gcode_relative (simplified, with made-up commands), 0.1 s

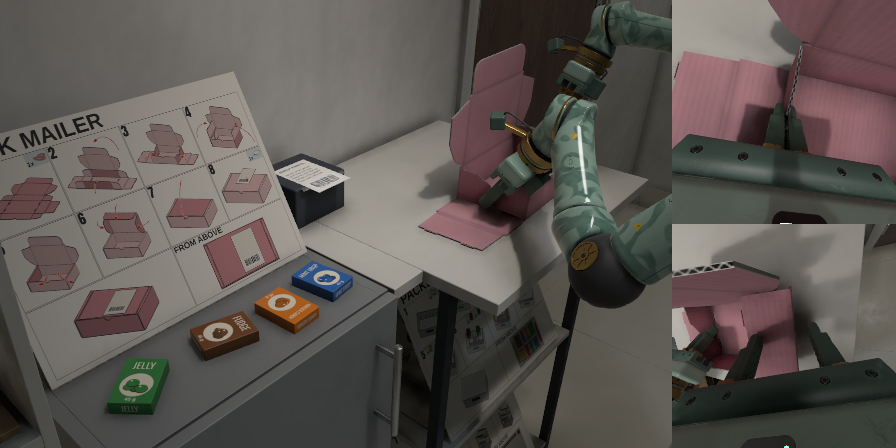R 552 -140 91, 26 37 -89, 12 -93 -35, 60. L 548 98 19, 57 0 -82, 0 -100 0, 2. Base. Camera 72 1045 542, 58 -65 -49, -75 -66 -1

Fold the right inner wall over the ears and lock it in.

T1 G91 G1 X1.9 Y8.2 Z-3.2 A-0.2 B-1.8 C-0.1 S38.1
T2 G91 G1 X0.0 Y0.0 Z0.0 A0.0 B0.0 C0.0 S0.0
